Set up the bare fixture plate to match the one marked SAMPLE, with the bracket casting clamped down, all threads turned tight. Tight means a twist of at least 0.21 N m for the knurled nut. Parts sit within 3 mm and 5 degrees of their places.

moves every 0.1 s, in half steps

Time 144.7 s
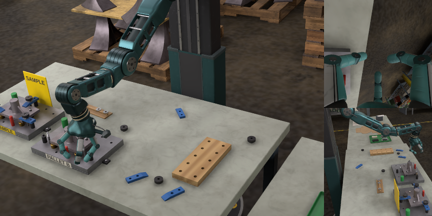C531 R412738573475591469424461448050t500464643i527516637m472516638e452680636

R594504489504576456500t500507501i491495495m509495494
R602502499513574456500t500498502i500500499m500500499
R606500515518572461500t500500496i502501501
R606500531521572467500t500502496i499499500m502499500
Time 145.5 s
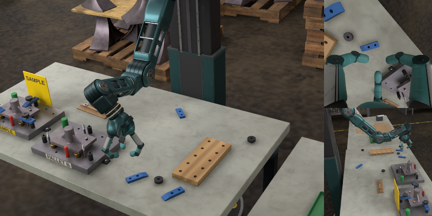C531 R451740582499600499410499544042t500469638i525514636m475514636e467699646

R536514514502584498500
R519520502500584498500
R509536494500570500500
R500552492498546500500
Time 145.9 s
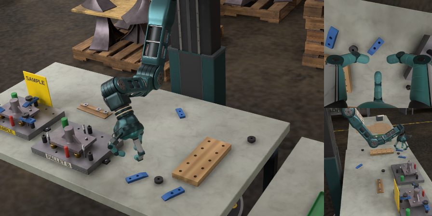C531 R456744583500600500448500586045t500469636i527515636m473515636e474706655

R499556494498522500500
R498544498500508500500
R500528500
R500514500
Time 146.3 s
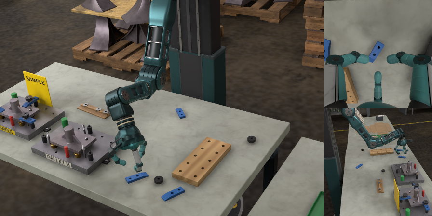C531 R456753582500600500457500590045t500469636i527515636m473515636e476708657

R500508500
hold
hold
hold
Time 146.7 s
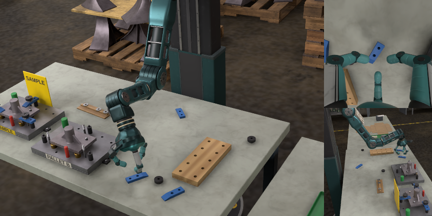C531 R456755582500600500457500590045t500469636i527515636m473515636e476708657

R498520498
R497540497
R498554498
R500552498
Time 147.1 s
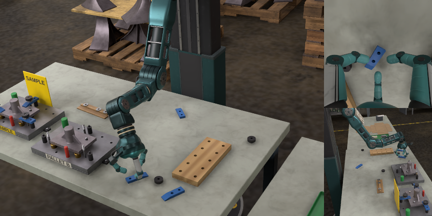C531 R455763582500600501457500590045t500469636i527515636m473515636e476708657

R500542500
R500528500
R500514502
hold
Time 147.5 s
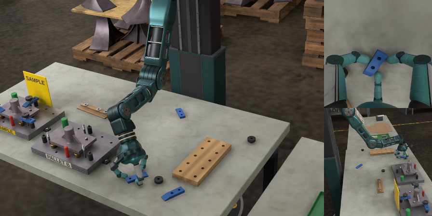C531 R455767582500600500457500590044t500470636i526515636m473515636e476708657

R500504502
Rm500500501
Rt500503501i498499501m502499501
Rt500509501i493496501m507496501
Rt500505500i495497500m505497500
Rt500502498i497498498m503498498
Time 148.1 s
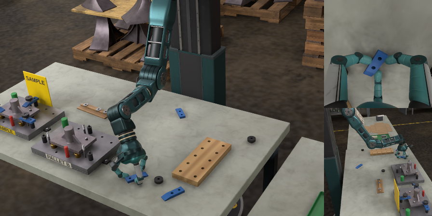C531 R455767582500600500457500590034t500475637i522513636m478513636e476708657

Rt500502497i495497496m504497496
Rt500505497i494496496m506496496
Rm505497497
Rt500507498i494496498m506496498
R500498500
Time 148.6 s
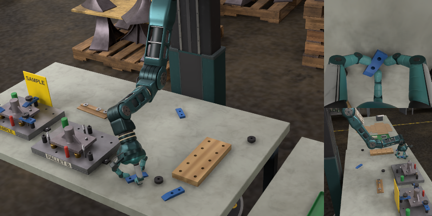C531 R455768582500600500457500590030t500475635i520511634m480511634e476708657

R500482502500498500500
R501462504500494500500i495497497
R502446510500474500500
R502446518500452500500
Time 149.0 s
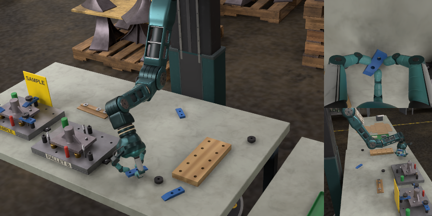C531 R456760583500600500447500585029t500474636i519511635m481511635e476708658

R496454517500434500500i496496497m503497497
R485466514500424500500t500508496i496496497m503496497
R468472503502416500500i497496497m503496497
R454474496502414500500i497496497m503496497
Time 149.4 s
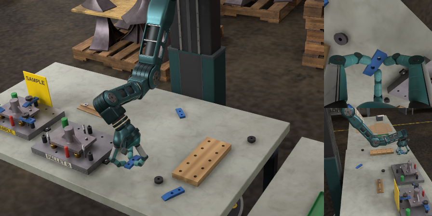C531 R451753586499600500410499545029t500474636i519511635m481511635e470704652

R437474485497418503500i497496497m503496497
R425478478493424506500i497496497m503496497
R410480473487430513500i497495497m503495497
R401480471481432523500i497495497m503495497
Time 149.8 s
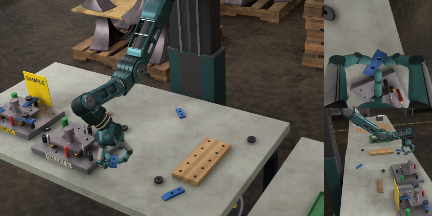C531 R435749581494599491400494493029t500474636i519511635m481511635e458690641

R395484479478432532500i497495497m503495497
R395484489480430537500i497495497m502495497
R400484504486426540500i498495497m502495497
R407482515495424540500i498495497m502495497
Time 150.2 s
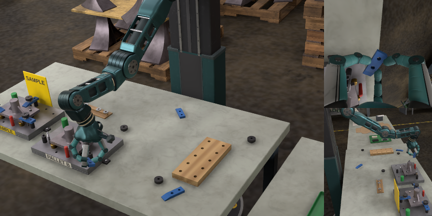C531 R413746580479594473421467449029t500474636i519511635m481511635e452684639

R415480525504422536500i498495498m502495498
R422480534513424532500i498495498m502495498
R429480547523424528500i498495498m502495498
R435478558528422524500i498495498m502495498
